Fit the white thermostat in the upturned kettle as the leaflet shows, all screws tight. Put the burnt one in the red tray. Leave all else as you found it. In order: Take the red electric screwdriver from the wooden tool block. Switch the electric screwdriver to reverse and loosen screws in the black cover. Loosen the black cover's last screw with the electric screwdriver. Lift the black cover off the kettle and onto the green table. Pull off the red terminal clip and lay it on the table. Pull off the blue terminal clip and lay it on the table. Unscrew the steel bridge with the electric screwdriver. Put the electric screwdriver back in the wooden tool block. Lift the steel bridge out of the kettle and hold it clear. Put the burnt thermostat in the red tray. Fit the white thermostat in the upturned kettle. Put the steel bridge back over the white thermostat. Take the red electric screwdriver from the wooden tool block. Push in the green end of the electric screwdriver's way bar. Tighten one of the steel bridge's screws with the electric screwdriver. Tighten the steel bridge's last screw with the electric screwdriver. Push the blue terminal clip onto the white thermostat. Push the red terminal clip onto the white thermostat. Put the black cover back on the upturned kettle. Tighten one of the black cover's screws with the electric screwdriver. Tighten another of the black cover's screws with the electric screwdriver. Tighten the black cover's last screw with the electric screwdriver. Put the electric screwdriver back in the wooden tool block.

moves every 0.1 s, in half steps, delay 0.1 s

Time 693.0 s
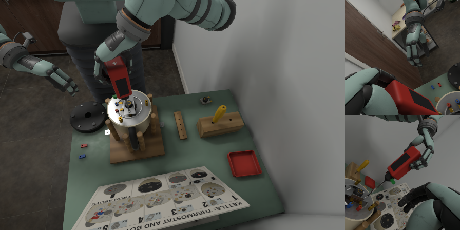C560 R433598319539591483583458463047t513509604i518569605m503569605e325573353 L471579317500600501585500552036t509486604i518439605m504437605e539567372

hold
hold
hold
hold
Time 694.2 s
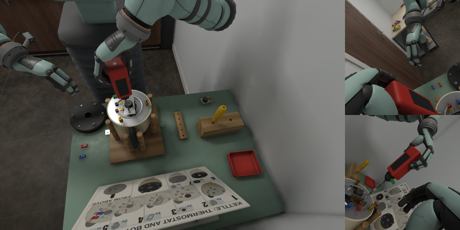C560 R433598319539591483583458463047t513509604i518569605m503569605e325573353 L471579317500600501585500552036t507486604i518439605m504437605e539567372

hold
hold
hold
hold
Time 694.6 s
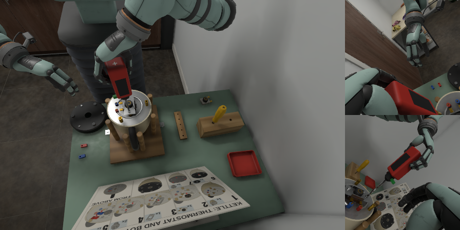C560 R433598319539591483583458463047t513509604i518569605m503569605e325573353 L471579317500600501585500552036t507486604i518439605m504437605e539567372

hold
hold
hold
Lt507466489
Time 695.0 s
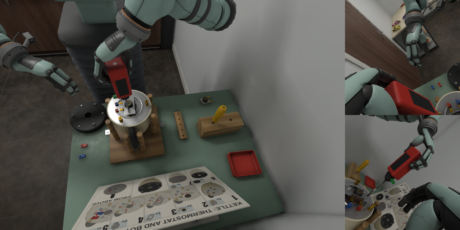C560 R433598319539591483583458463047t513509604i518569605m503569605e325573353 L471579317500600501585500552036t507486604i518439605m504437605e539567372

hold
hold
hold
hold
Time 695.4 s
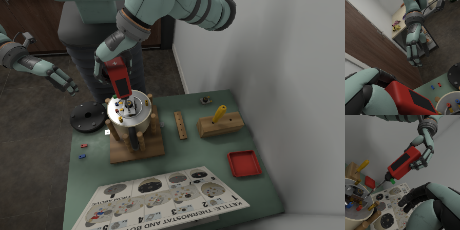C560 R433598319539591483583458463047t513509604i518569605m503569605e325573353 L471579317500600501585500552036t508486604i518439605m504437605e539567372

L501498502
R503498503500498500500 L501494502
R511500505499494504500 L501484502
R525504507500488508500 L511474503500498500500
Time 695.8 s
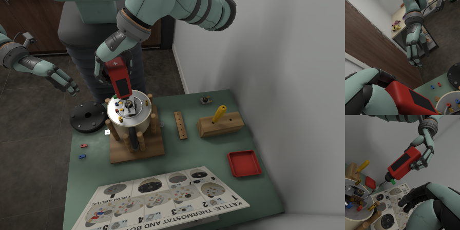C560 R433598319538591483583458464047t513509604i518569605m503569605e325572352 L471578317500600502585500552036t508486604i518439605m504437605e539567372

R543510509500482515500 L536472505500488500500
R557514513501476519500 L565474507498480499500
R562514515502472520500 L589480510498474499500e546492547
R566514516504470522500 L600484509500470500500
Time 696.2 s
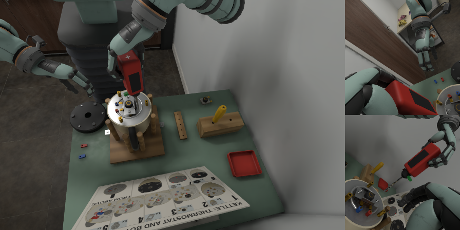C560 R443602321530595489592468478047t513509604i518569605m503569605e334570344 L481574318500600501579500561036t508486604i518439605m504437605e544563376

R564514515502472521500 L600488507500468500500
R562514515502472521500 L599494503500468500500
R561516514502472521500 L597504498500468500500
R561516512502472520500 L597512491501468498500e520506544
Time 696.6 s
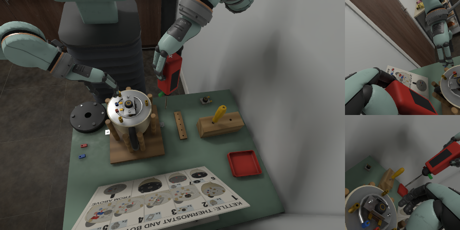C560 R457606324515599496599485499047t513509604i518569605m503569605e352564333 L504573318499600501562500579036t508486604i518439605m504437605e555560389

R561518512502472520500 L593516488499468498500
R553526512501474517500 L592520486499468498500
R531538509499484510500 L593522484501468498500
R511538505499494504500 L592522486501468498500
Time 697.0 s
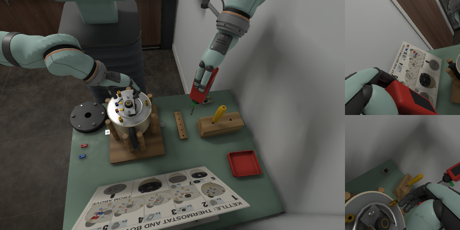C560 R470612326501600500598499519047t513509604i518569605m503569605e373562329 L526578315499600501540500591036t508486604i518439605m504437605e559562399

R499520504 L590522485499468498500e502514515
L590522485499468498500
L589524489499468498500
L589526497499468498500
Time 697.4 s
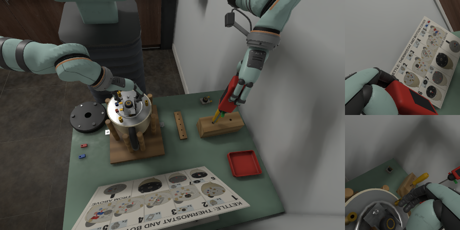C560 R470617326500600500598500520047t513509604i518569605m503569605e376565330 L547584311499600500517500599036t508486604i518439605m504437605e560563403

L584532513499468498500
L577536529499468498500
L570540546499468498500
L559542555501470498500
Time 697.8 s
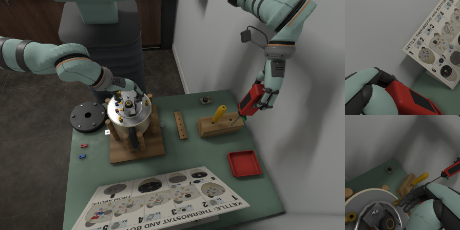C560 R471617326500600500598500520047t513509604i518569605m503569605e376565330 L567593315499600500492500600036t508486604i518439605m504437605e561565409

L546544556501474498500e502518551
L531544551501480498500
L512542543
L498536535500498500500
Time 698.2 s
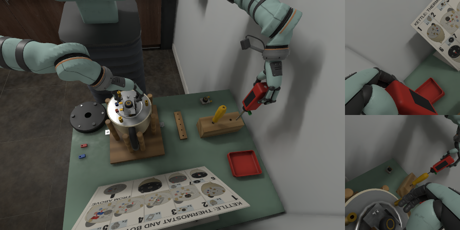C560 R470617326500600499598500520047t513509604i518569605m503569605e376565330 L576604327500600500475500597036t508486604i518439605m504437605e562568421

L493524525
L493512517t505466489m500514495
hold
hold
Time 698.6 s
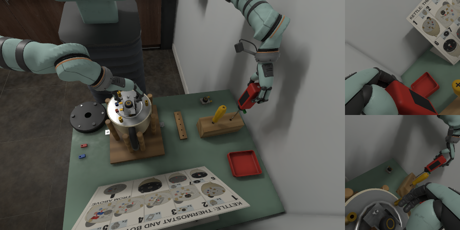C560 R470617326500600500598500520047t513509604i518569605m503569605e376565330 L576610331500600499475500597036t508486604i518439605m504437605e561570427

hold
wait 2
R495496503 L495494503
hold
hold
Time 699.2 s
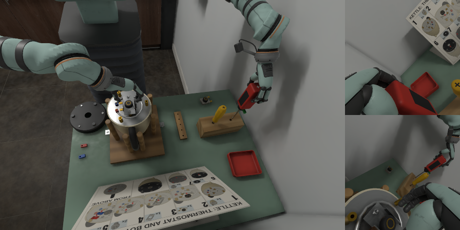C560 R470617326500600500598500520047t513509604i518569605m503569605e376565330 L575610331500600500475500597036t508486604i518439605m504437605e561570427

L498502501500492500500
L498510501499484502500
R498498501 L498518501
L498524501500496500500
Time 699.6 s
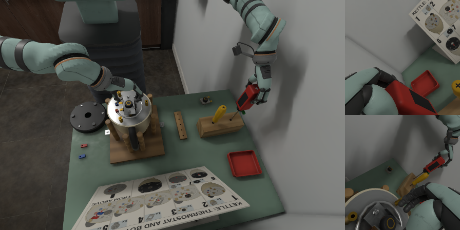C560 R470617326500600500598500520047t513509604i518569605m503569605e376565330 L575612331499600499468500595036t508486604i518439605m504437605e561571427

L498532501
L497542503
L499548502
L498540501
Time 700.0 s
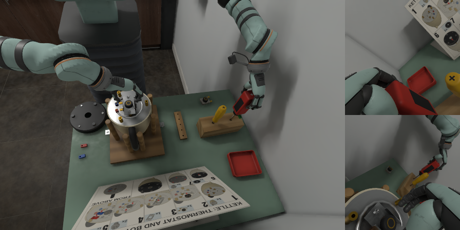C560 R470617326500600500598500520047t513509604i518569605m503569605e376565330 L575621331499600500467500595036t508486604i518439605m504437605e559576427

L497524503
L497510503
R495496503 L495502503
hold
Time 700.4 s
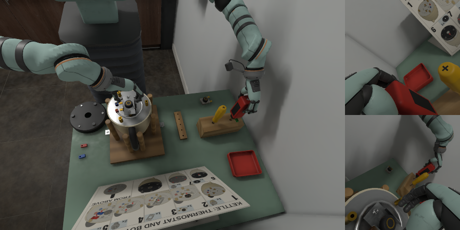C560 R470617326500600500598500520047t513509604i518569605m503569605e376565330 L576627331499600500467500595036t508486604i518439605m504437605e557579427

hold
hold
L498496501t502482497i500511498m500507498
Lt500501500i500501500m500501500
Li500499500m500499500
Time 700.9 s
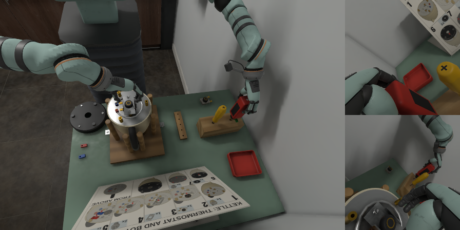C560 R470617326500600500598500520047t513509604i518569605m503569605e376565330 L575628331499600500467500595037t508487604i518438605m504437605e557580426

Lt500501500i500498500m500498500
Lt500501500i500498500m500498500
Lt500502500i500497500m500497500
Lt502506500i500492500m500492500
Lt503508500i500490500m500490500
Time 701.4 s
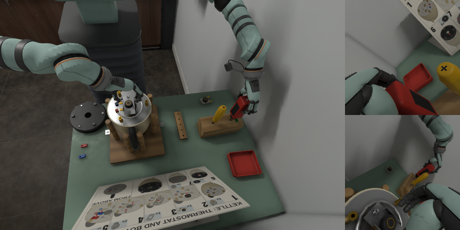C560 R470617326500600500598500520047t513509604i518569605m503569605e376565330 L575628331499600500467500595043t508490604i518435605m504433605e557580426

Lt504506500m500493500
Lt503502500
Li500498500
hold
hold
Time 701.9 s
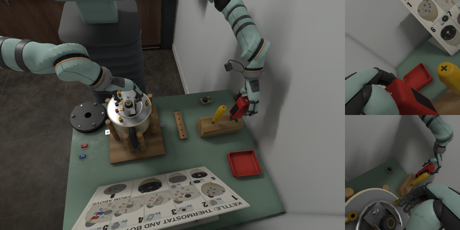C560 R470617326500600500598500520047t513509604i518569605m503569605e376565330 L575628331499600500467500595058t512496604i518425606m504425605e557580426

hold
R498508501 L498488501
R498520501 L498476501
R498524501501502498500 L498462501
R497522503t500504500i500497500m500497500 L498448501
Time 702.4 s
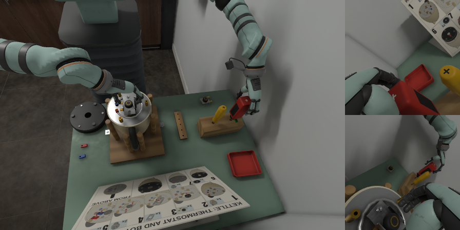C560 R470620326500600500598500520047t513509604i518569605m503569605e376567330 L575625331499600500467500594058t512496604i518425606m504425605e558579427

R497512503500500500500t500506500i500495500m500495500 L498442501
Ri500495500 L497442503
Rt500505500i500495500m500495500 L497456503
Rt500504500i500495500m500495500 L498474501
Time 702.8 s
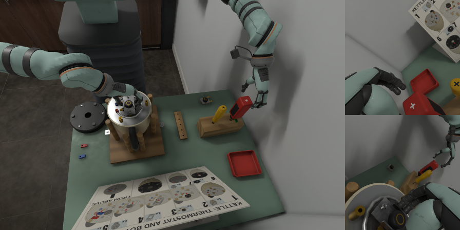C560 R470623326500600500598500520038t513514605i518564605m503564605e376569331 L575613331499600499467500595058t512496604i518425606m504425605e561572427

Rt500499500i500495500m500495500 L499486502
Rt500504499i500498499m500499499
Rt501513498i500494499m500498499 L498496501
Rt502522495i499490498m501496498
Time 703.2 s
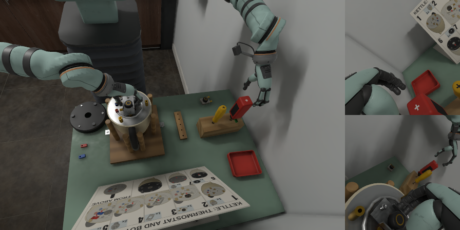C560 R470623326500600500598500520035t513514604i518562605m503562605e376569331 L576611331499600500467500595058t512496604i518425606m504425605e561571427

Rt501521495i499489498m501494499
R498492501t501521495i499486497m500492498
R498486501t501520495
R498482501
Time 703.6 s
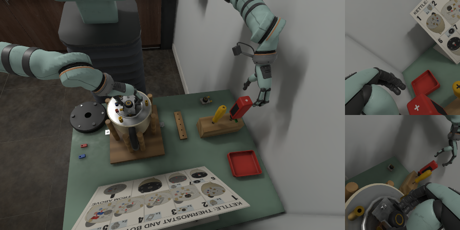C560 R470622326500600500598500520033t513517604i517562605m503562605e376569331 L575611331499600500467500595058t512496604i518425606m504425605e561571427

R497484503
R497490503
R498494501
hold
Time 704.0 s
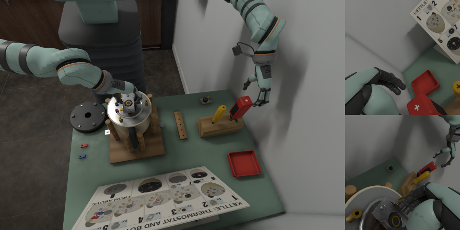C560 R470620326500600500598500520033t513517604i517562605m503562605e376567331 L575611331499600500467500595058t512496604i518425606m504425605e561571427

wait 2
R498480501 L483496501500504500500t501493500i500504500m500506500
R497464503 L465496500500508500500t501488500i500510500m500511500e496510499
R489464503500504500500 L440496499500514500500i500511500m500511500e494514498
R477470501500510500500 L417496498501520498500t500495500i500504500m500505500
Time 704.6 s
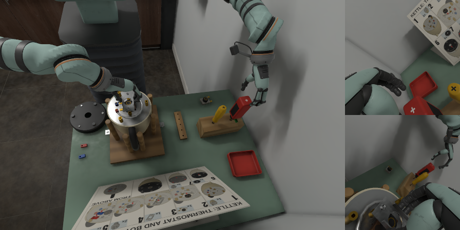C560 R470616326500600500598500519033t513517604i517562605m503562605e375565330 L572611331499600500470500595048t513491604i518429606m504430605e561571427

R459478498500520500500 L402496498501522498500t500497500i500504500m500503500
R444486498502528501500 L397496496500524500500t500497499i500504499
R436490497502530501500 L395494496499524502500t499500500i500503500
R434490497500532500500 L397494496499524502500t500496500i500504500m500502500
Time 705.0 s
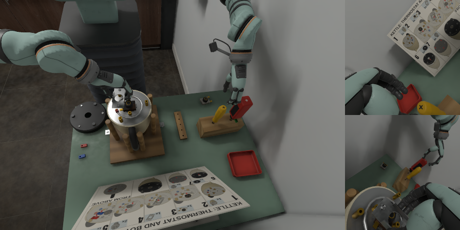C560 R462612326500600500600500505033t513517604i517562605m503562605e366561329 L552611330500600500486500599035t513484604i518437605m504437605e560574426

R436490497500534500500 L399496497500524500500t500500501i500499500m500501500
R436490497500532500500 L399496497500524500500i500499500m499500500e485526466
R434490499500532500500 L399496497499524502500m500499500
R434490497500532500500 L397496496499524502500t500501500
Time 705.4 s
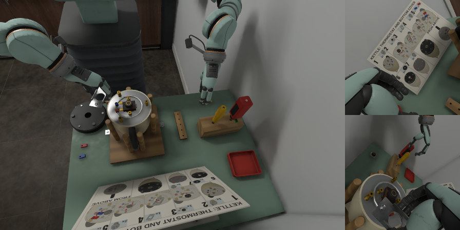C560 R448610325501600500598499480033t513517604i517562605m503562605e351559332 L529611329500600500504500600032t513483605i518438605m504438605e558578420

R438490498502530501500 L397496496500524500500
R444490498501528502500 L399496497502524501500
R459494498499520502500 L399496497502524501500
R475496501500512500500 L399496497500524500500e462528445
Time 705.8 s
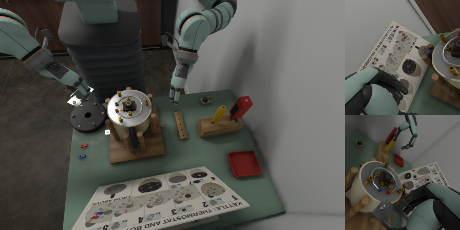C560 R434608324500600500590500457033t513517604i517562605m503562605e339557336 L507611328501600500523500597034t513484605i518438605m504437605e553582410

R489496503 L399496497499524502500
L401498495499524502500
L401500495500524500500
L407506497500522500500
